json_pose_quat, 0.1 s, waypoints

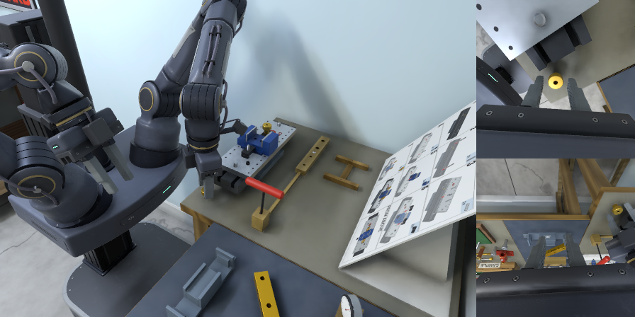R 315 -172 160, 49 5 -87, -11 99 0, 30. L 370 9 34, -1 0 -100, 80 -60 0, 38. Base. Camera 729 -432 547, -42 68 -60, 84 54 2
{"right": {"position": [0.315, -0.172, 0.160], "rotation": [0.255, -0.054, 0.965, 0.013], "gripper": 0.030}, "left": {"position": [0.370, 0.009, 0.034], "rotation": [0.001, -0.894, -0.449, 0.003], "gripper": 0.038}, "base": [0.000, 0.000, 0.000]}

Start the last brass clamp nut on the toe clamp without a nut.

{"right": {"position": [0.315, -0.173, 0.160]}, "left": {"position": [0.370, 0.009, 0.030], "rotation": [0.001, -0.896, -0.444, -0.002]}}
